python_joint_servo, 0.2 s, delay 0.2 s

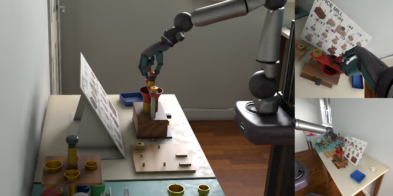R joints 8 0 3 107 9 34 -9, 515 -6 215, 3 5 -100, 100 -2 3, 12, tips 15 33 124, 25 60 126, 6 61 125, -10 40 60, -21 40 54. Torso joints 560. Base. Camera 776 1777 801, -13 -93 -35, -99 12 4
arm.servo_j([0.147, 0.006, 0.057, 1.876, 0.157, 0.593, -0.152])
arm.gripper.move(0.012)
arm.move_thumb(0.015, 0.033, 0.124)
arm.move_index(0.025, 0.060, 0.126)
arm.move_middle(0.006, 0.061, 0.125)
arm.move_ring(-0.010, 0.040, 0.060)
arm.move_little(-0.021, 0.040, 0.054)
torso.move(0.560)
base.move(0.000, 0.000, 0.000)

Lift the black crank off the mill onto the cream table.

arm.servo_j([0.144, 0.002, 0.060, 1.869, 0.134, 0.603, -0.133])
arm.gripper.move(0.000)
arm.move_thumb(0.017, 0.055, 0.116)
arm.move_index(0.022, 0.048, 0.121)
arm.move_middle(0.005, 0.050, 0.120)
arm.move_ring(-0.011, 0.042, 0.057)
arm.move_little(-0.021, 0.041, 0.052)
base.move(0.000, 0.000, -0.001)
